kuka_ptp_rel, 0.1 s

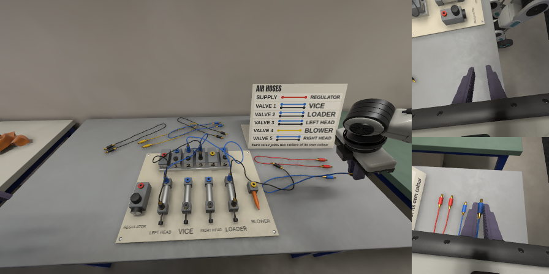R joints 106 73 -113 117 67 -104 -44, 383 -486 126, -1 -54 -84, -100 7 -4, 13. L joints 96 105 -80 108 114 -104 98, 273 463 199, -2 -34 -94, -100 0 2, 27. Torso joints 340. Base. Head -1 44. Camera 152 -1 513, 72 -1 -69, -1 -100 0

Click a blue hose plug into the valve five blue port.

R: PTP_REL {A1 1.51, A2 -1.27, A3 3.09, A4 -1.60, A5 5.40, A6 -0.62, A7 -0.37}
R: GRIP(0.0)
L: PTP_REL {A1 -0.02, A2 -0.06, A3 -0.03, A4 -0.08, A5 -0.01, A6 0.01, A7 -0.04}
